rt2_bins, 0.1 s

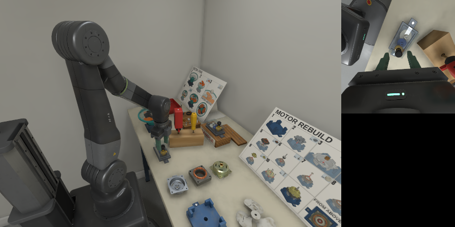R 325 129 86, 0 0 -100, 80 60 0, 50. Base. Camera 146 -472 649, 30 80 -52, 93 -37 -2

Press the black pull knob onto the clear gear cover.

0 123 126 142 128 128 128 138 128 128 128
